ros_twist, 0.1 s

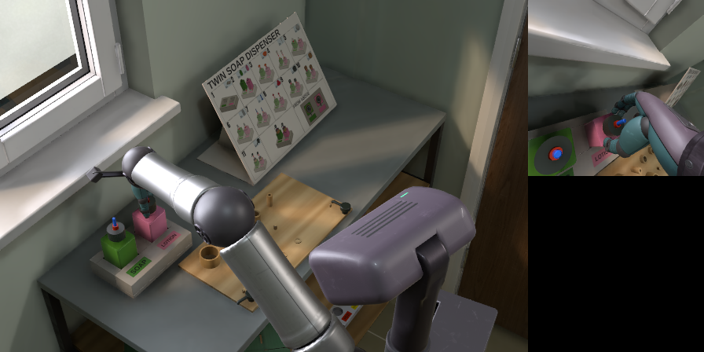R 662 -286 138, -1 1 -100, 54 -84 -2, 48, tips 15 15 124, 24 78 125, 7 78 125, -10 41 65, -22 39 59. Base. Camera -155 716 1354, 34 -66 -67, -89 -45 -1

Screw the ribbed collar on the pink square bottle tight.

twist: {linear: {x: 0.005, y: -0.001, z: 0.007}, angular: {x: -0.07, y: -0.03, z: 1.47}}
gripper: {position: 0.048}
thumb: {thumb_x: 0.000, thumb_y: 0.000, thumb_z: 0.000}
index: {index_x: 0.000, index_y: 0.000, index_z: 0.000}
middle: {middle_x: 0.000, middle_y: 0.000, middle_z: 0.000}
ring: {ring_x: 0.000, ring_y: -0.010, ring_z: 0.010}
little: {little_x: 0.000, little_y: 0.000, little_z: 0.000}
cmd_vel: {linear: {x: 0.000, y: 0.000}, angular: {z: 0.00}}
